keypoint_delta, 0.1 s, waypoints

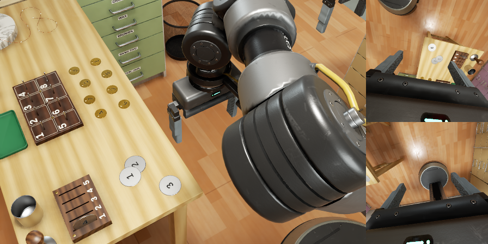R 367 570 718, 0 100 0, 87 0 50, 110. L 39 571 418, 0 100 0, -87 0 -50, 110. Camera 889, 0 81 59, 100 0 0

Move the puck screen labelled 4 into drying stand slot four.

R500544500 L500544500
